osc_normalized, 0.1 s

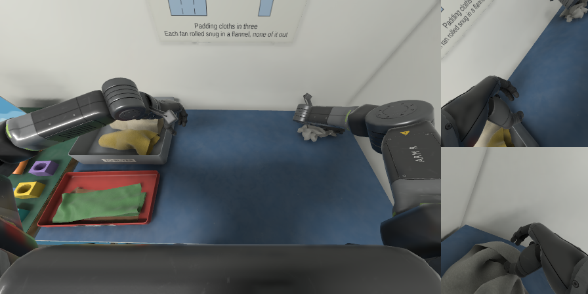R 547 -529 822, 12 -55 -83, -19 -83 52, 46, tips 15 16 125, 24 77 126, 7 77 126, -10 40 66, -22 39 59. L 440 152 952, 0 0 -100, -90 43 0, 31, tips 15 -24 124, 24 -70 125, 6 -70 125, -10 -40 66, -21 -39 59. Base. Head 0 55. Camera 81 0 1378, 54 0 -84, 0 -100 0

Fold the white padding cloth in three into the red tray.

[0.000, -0.007, 0.004, 0.000, 0.000, 0.000, 0.04, 0.000, 0.000, 0.000, 0.000, 0.000, 0.000, 0.000, 0.000, 0.000, 0.000, 0.000, 0.000, 0.000, 0.000, 0.000, 0.000, 0.000, 0.000, 0.000, 0.000, 0.000, 0.35, 0.000, 0.000, 0.000, 0.000, 0.000, 0.000, 0.000, 0.000, 0.000, 0.000, 0.000, 0.000, 0.000, 0.000, 0.000, 0.000, 0.000, 0.000, 0.000, 0.000]
